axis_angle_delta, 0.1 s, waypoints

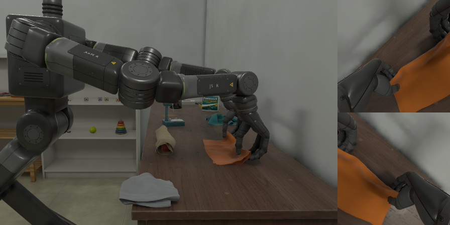R 646 -192 832, -34 3 -94, 94 6 -34, 18, tips 15 30 125, 21 64 125, 4 64 125, -13 64 122, -28 66 109. L 649 1 832, -34 -1 -94, -93 11 34, 18, tips 15 -30 125, 21 -64 126, 4 -63 126, -12 -63 122, -27 -65 109. Base. Camera 375 -996 1108, 4 98 -18, 100 -4 1

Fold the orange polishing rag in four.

right position: 0.8 0.0 0.0; rotation: 0.08 -1.00 0.00 2.8; gripper: 2.0; thumb: 0.0 0.0 0.0; index: 0.0 0.1 0.0; middle: 0.0 0.0 0.0; ring: 0.0 0.0 0.0; little: 0.0 0.0 0.0
left position: 0.8 0.0 0.0; rotation: -0.11 -0.98 0.19 2.7; gripper: 1.9; thumb: 0.0 -0.1 0.0; index: 0.0 0.0 0.0; middle: 0.0 -0.1 -0.1; ring: 0.0 0.0 0.0; little: 0.0 0.0 0.0
base: 0.0 0.0 0.0
